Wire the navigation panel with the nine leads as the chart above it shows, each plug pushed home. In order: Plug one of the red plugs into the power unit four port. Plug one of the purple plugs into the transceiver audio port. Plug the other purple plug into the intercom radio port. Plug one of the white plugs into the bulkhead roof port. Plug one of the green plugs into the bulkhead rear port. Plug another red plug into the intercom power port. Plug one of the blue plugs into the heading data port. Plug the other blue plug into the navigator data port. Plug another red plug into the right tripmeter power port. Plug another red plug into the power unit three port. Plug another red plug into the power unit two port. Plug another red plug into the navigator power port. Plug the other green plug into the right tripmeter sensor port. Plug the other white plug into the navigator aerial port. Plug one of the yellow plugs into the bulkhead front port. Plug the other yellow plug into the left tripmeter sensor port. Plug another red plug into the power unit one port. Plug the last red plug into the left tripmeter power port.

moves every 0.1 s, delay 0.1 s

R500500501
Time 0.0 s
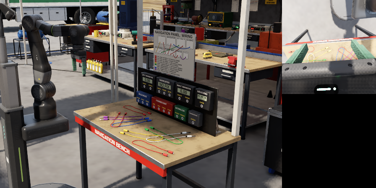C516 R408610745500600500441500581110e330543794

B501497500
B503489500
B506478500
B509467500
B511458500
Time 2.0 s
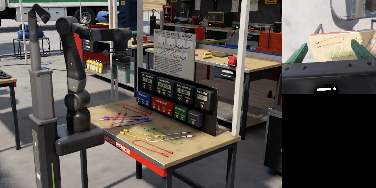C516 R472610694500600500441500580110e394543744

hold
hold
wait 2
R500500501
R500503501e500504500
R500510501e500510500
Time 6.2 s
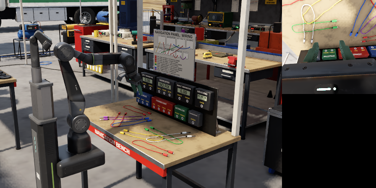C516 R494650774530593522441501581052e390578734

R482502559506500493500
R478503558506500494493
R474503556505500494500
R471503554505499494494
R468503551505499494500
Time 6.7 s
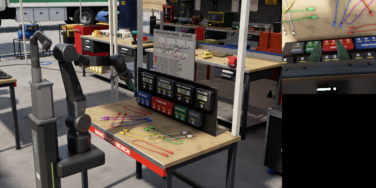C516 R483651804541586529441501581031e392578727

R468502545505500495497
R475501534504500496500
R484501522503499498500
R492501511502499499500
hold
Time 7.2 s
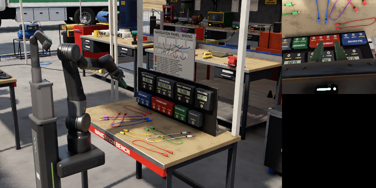C516 R470652823547581535441500581028e398578727

hold
hold
R500507505500497500500
R499516513499493501500
R499528524499488501500
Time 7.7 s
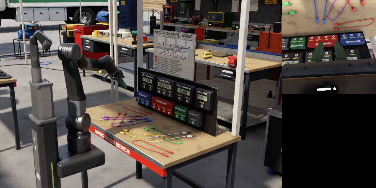C516 R469654825546581536438500579028e398578728

R499538532499483501500
R498545537498481502500
R498547539498480502500
R498548539498479502500
R498548538498479501500
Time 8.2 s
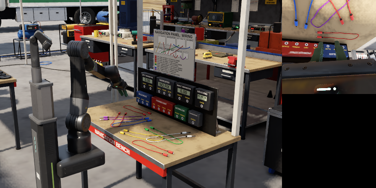C516 R469676843530584546416500555028e407577749

R497547537499479501500
R497545535498480501500
R498541530498482501500
R499536524499485501500
R500525515500490501500
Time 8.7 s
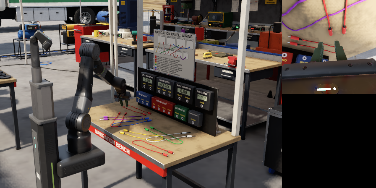C516 R468701861511586550402500522028e419585777

R500514507500494500500
R499505502500497500500
R499501500
hold
hold
hold
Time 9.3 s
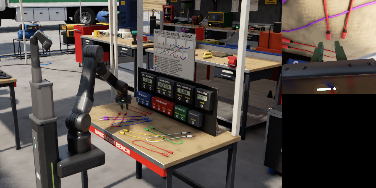C516 R468707865507586550401500514028e424589785

hold
R499499498
hold
hold
R500499499
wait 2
R500505502499501500500
R501512504
R502518507499502500500
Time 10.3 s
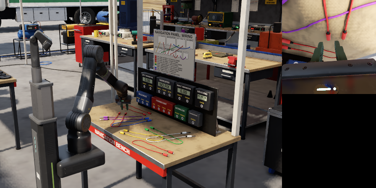C516 R468708865507587549401500515028e424589785

R502520507499503500500
R501518507499502500500
R501513505
R500508504
R500506502500500500472
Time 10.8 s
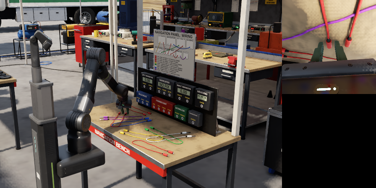C516 R469718869508588548402500518028e426594794

R500503501
hold
hold
R499499499
R499493497
R499484495
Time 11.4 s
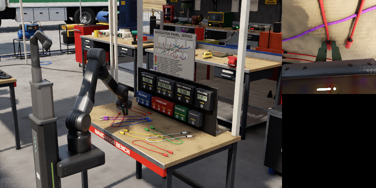C516 R469719870509588548402500518012e427595795

R498470491501502500500
R498456486502503499500
R497442482503506499500
R497434478503509499500
R497429477504511499500
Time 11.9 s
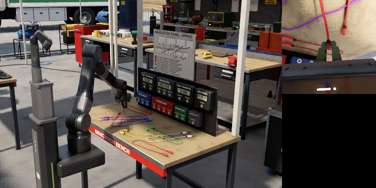C516 R468700864512586549403500523012e420586781

R497428476505511499500
R497427475505512498500
R497427475505512498500
R498426478505512497500
R499425481504512497500
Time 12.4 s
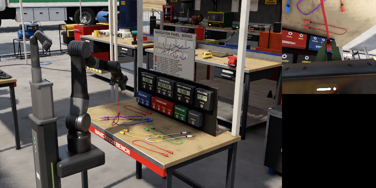C516 R466662851525581553410500543012e406577749

R499424486504512497500
R500424490504512497500
R501424492504512497500
R501423493504512497500
R501423493504512497500
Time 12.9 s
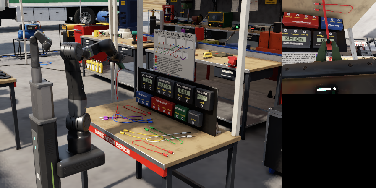C516 R466621844541575551422500562012e400577732

R501424493504511496500
R502426493504511496500
R501432493503511496500
R501449495502508497500
R501467497502505498500
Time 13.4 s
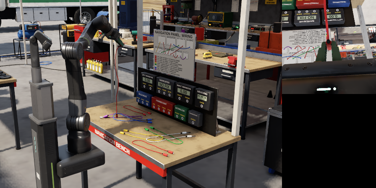C516 R466580840556569546437500577012e402577735

R501484499
hold
hold
hold
hold
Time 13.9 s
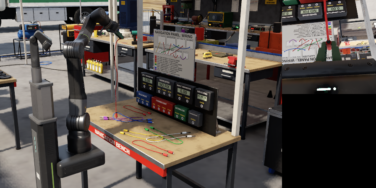C516 R466572839559567545440500580012e403577738

hold
R501500500
hold
R501500500
hold
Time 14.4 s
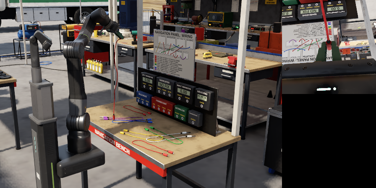C516 R466572839559567545440500580012e403577738

hold
hold
hold
hold
hold
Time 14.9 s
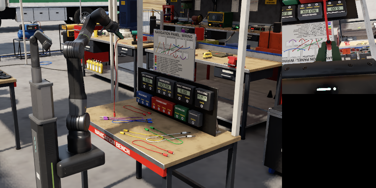C516 R466572839559567545440500580012e403577738

hold
hold
hold
hold
R506500491
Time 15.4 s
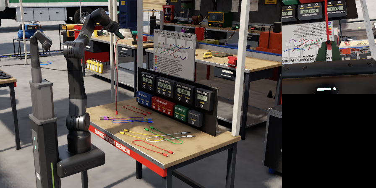C516 R466572839559567545440500580012e403577738

R513500482
R520499471
R525499465
R528499461
R529500461
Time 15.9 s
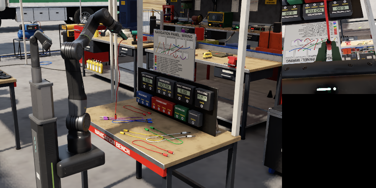C516 R474572828559567545440499580012e400577732

R530500459
R533499455
R539499446
R544499439
R547499436
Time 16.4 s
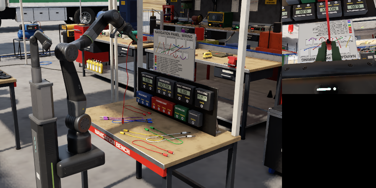C516 R492572804559567545440499580012e394578729

R548500436
R546500438
R544500441
R539500447
R534500455499501500500
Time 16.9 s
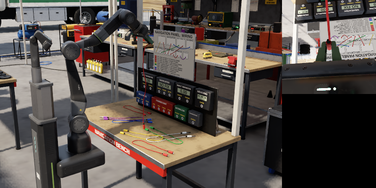C516 R516571771559567545440499580012e400577739

R529502461
R528506463
R526511464
R524515467
R519516474
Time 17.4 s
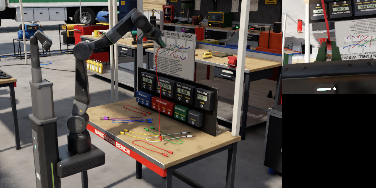C516 R533574748559567544440500580012e417578740

R512514483
R505509492
R499504499
R494502503
R491501505
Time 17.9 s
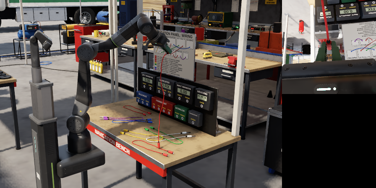C516 R539580740559567544440500580012e422578738

R489501506
R488502506
R486505507
R484510509
R479519513499500501500
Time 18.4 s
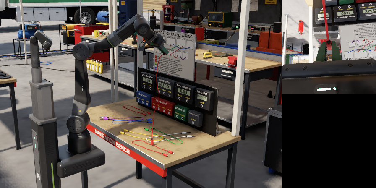C516 R534582743560567544440500580012e414577739

R471529516498500502500
R463537521498500503500
R457541526498500503500
R456545532497500504500
R459549535497500504500
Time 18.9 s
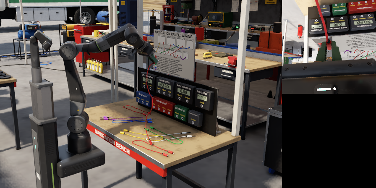C516 R517599753557570542441500580012e393577740

R465552538496500506500
R471554541494500509500
R481554545495499507500
R490553549499499501500
R498552551
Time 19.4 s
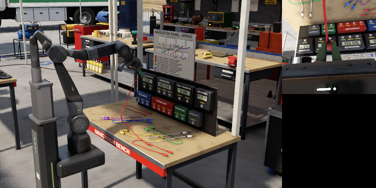C516 R500627774550579536441501580012e381580731

R504551552500500501500
R512552550499500503500
R519553548498500504500
R525553545498500504500
R530553542498500503500
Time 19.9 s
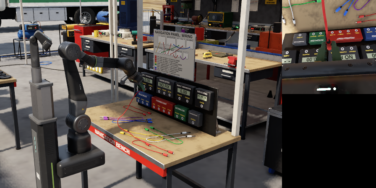C516 R503655801547581534440501580012e400577738

R534553535499500503500
R536553529499500503500
R538552523498500503500
R537550520498500502500
R536545519499501502500
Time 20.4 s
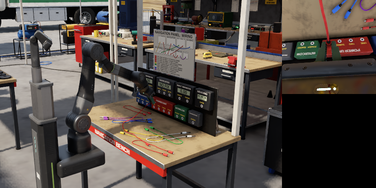C516 R521684819542585531440500580012e429582763

R534537518
R530528517
R525521515500500500500
R519514511
R512509507
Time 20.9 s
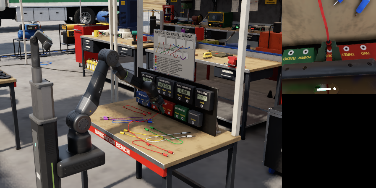C516 R537703829540587530440500580012e449595779

R505504503
R501501501
hold
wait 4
R499498499
hold
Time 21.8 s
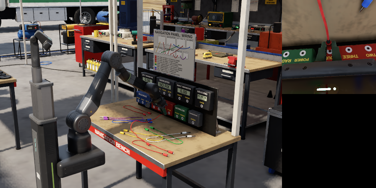C516 R540705832540587530440500580012e452597781

hold
hold
R502501502
R505502504500500499500
R507501505
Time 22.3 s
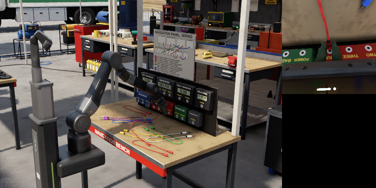C516 R541706832540587530440500580012e452598781

R507500505
R507500505501500500500
R508499506
R509499507
R511499507
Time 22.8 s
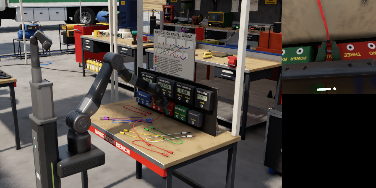C516 R544706835540587530440500580012e455600783

R509500506
hold
hold
R503499502
R500499500501500498516
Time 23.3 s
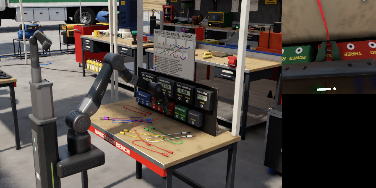C516 R545706835539587530440500580012e456601784

hold
R500499500
hold
hold
hold
